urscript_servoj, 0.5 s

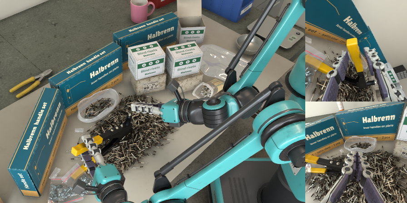R joints -32 41 154 -64 62 102, 641 -30 123, 82 -42 -40, -56 -73 -39, 2. L joints 14 68 139 82 74 -17, 783 111 105, 49 -86 -13, -23 -27 93, 40. Torso joints 28. Camera 631 619 870, -4 -67 -74, -100 1 4
servoj([-0.5670, 0.7178, 2.6952, -1.1099, 1.0887, 1.7840]) # right
rq_move(252) # right
servoj([0.2381, 1.1854, 2.4173, 1.4327, 1.2964, -0.3045]) # left
rq_move(168) # left
set_torso([0.028])

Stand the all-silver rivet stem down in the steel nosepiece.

rq_move(255) # right
servoj([0.2624, 1.1730, 2.4288, 1.4342, 1.3206, -0.3070]) # left
rq_move(149) # left
